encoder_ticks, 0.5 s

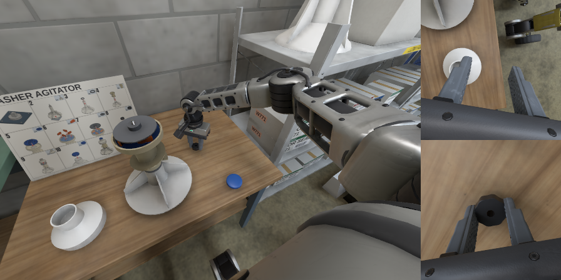R joints 81 27 -106 67 -89 68 -94, 537 -184 35, 0 0 -100, 72 69 1, 32. L joints 101 67 -78 116 -59 96 -55, 340 216 319, -12 -32 -94, -93 36 0, 46. Torso joints 341. Base. Camera 113 -37 516, 63 -32 -71, -45 -89 0
2975,2361,839,2808,1033,2824,981,32,3195,2806,1159,3373,1379,3143,1421,46,341,0,0,2048

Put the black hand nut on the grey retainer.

3087,2526,842,3152,1015,2899,989,23,3195,2806,1159,3372,1379,3143,1420,46,341,0,0,2048
